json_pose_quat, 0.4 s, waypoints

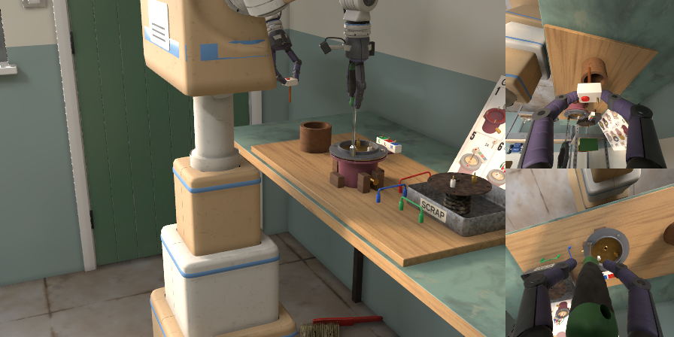R 301 -164 251, 0 0 -100, 29 96 0, 40, tips 0 -28 146, 0 28 147. L 331 271 218, 13 -47 -88, 97 26 0, 31, tips 0 24 146, 0 -23 146. Base. Camera -442 -1405 591, 34 88 -34, 93 -37 -1
{"right": {"position": [0.301, -0.164, 0.251], "rotation": [0.001, 0.146, 0.989, 0.001], "gripper": 0.040, "thumb": [0.000, -0.028, 0.146], "index": [0.000, 0.028, 0.147]}, "left": {"position": [0.331, 0.271, 0.218], "rotation": [0.198, 0.590, 0.768, -0.151], "gripper": 0.031, "thumb": [0.000, 0.024, 0.146], "index": [0.000, -0.023, 0.146]}, "base": [0.000, 0.000, 0.000]}

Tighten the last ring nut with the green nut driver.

{"right": {"position": [0.302, -0.164, 0.250], "rotation": [-0.001, -0.332, 0.943, 0.000], "gripper": 0.041, "thumb": [0.000, -0.030, 0.146]}, "left": {"rotation": [0.197, 0.590, 0.769, -0.150], "gripper": 0.016, "thumb": [0.000, 0.012, 0.142], "index": [0.000, -0.007, 0.141]}}
